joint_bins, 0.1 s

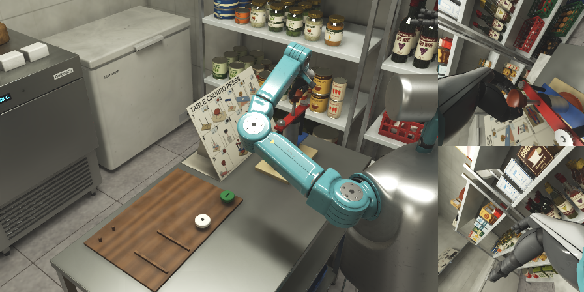R joints 93 43 -7 127 35 -106 120, 499 -316 547, 86 50 3, 50 -86 -2, 96, tips 15 -12 123, 21 106 124, 4 106 125. L joints 115 26 -68 85 86 -78 -11, 592 64 308, 31 12 -94, -40 91 -2, 41, tips 14 -19 124, 24 -75 125, 7 -75 125. Torso joints 210. Base. Camera -437 817 991, 74 -33 -59, -41 -91 0

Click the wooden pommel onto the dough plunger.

128 128 128 128 128 128 128 255 128 128 128 128 128 128 128 128 128 126 129 128 130 127 129 128 69 128 128 128 128 128 128 128 128 128 128 128 128 128
